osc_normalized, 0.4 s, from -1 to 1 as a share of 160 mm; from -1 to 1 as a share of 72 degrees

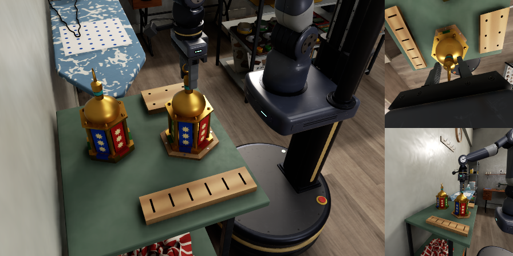R 445 113 220, -1 1 -100, 6 -100 -1, 42. Base. Camera 671 752 683, -25 -68 -68, -94 34 0

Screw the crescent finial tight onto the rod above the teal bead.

[-0.005, -0.004, -0.005, 0.002, 0.000, -0.001, 1.00, 0.000, 0.000, 0.000]
